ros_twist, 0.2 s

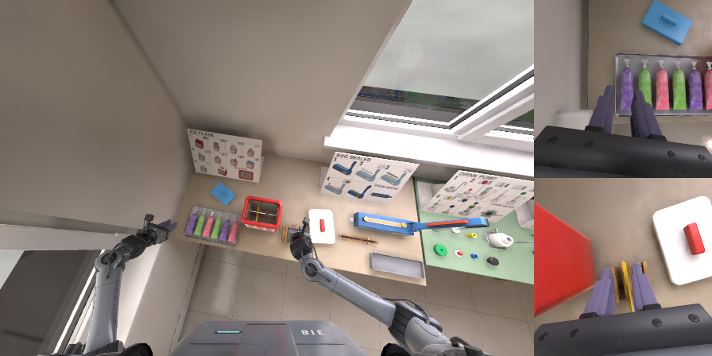R 305 -145 163, 45 -7 -89, -16 -99 0, 26. L 322 469 180, 50 -18 -85, -34 -94 0, 26. Base. Head 0 69. Camera 216 0 1075, 36 0 -93, 0 -100 0

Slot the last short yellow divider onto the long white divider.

right_twist: {linear: {x: -0.003, y: 0.001, z: -0.031}, angular: {x: 0.00, y: 0.00, z: 0.00}}
right_gripper: {position: 0.026}
left_twist: {linear: {x: 0.000, y: 0.000, z: 0.000}, angular: {x: 0.00, y: 0.00, z: 0.00}}
left_gripper: {position: 0.026}
cmd_vel: {linear: {x: 0.000, y: 0.000}, angular: {z: 0.00}}
head: {pan: 0.00, tilt: 0.00}
